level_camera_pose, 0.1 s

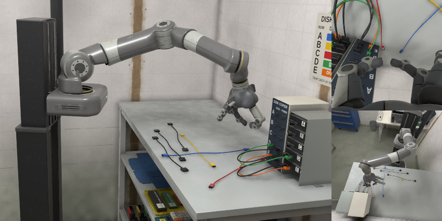R 342 457 1542, 30 92 26, -62 -2 79, 18, tips 0 -22 158, 30 124 157, 0 19 160, -30 125 157. Base. Camera 613, 1 26 97, 100 -5 0
R586614636530592526438498579018t500500500i500500500m500500500r500500500 B500500500

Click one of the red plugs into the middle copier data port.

R583616639512597521425495566018
